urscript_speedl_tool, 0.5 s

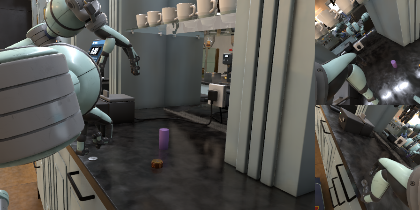R -155 244 647, 0 100 0, 44 0 90, 19, tips 16 23 107, 17 70 107, 6 44 74, -10 40 66. L -115 46 806, 0 100 0, -87 0 -49, 96, tips 15 12 123, 21 -106 124, 4 -106 125, -13 -107 122. Camera 262, 1 18 98, 100 -3 0

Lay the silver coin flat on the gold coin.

speedl(in_tool([-0.003, 0.008, 0.023, 0.00, 0.00, 0.00]), a=5) # right
rq_move(204) # right
set_thumb([0.000, 0.000, 0.000]) # right
set_index([0.000, 0.000, 0.000]) # right
set_middle([0.000, 0.000, 0.000]) # right
set_ring([0.000, 0.000, 0.000]) # right
speedl(in_tool([0.000, 0.000, 0.000, 0.00, 0.00, 0.00]), a=5) # left
rq_move(0) # left
set_thumb([0.000, 0.000, 0.000]) # left
set_index([0.000, 0.000, 0.000]) # left
set_middle([0.000, 0.000, 0.000]) # left
set_ring([0.000, 0.000, 0.000]) # left
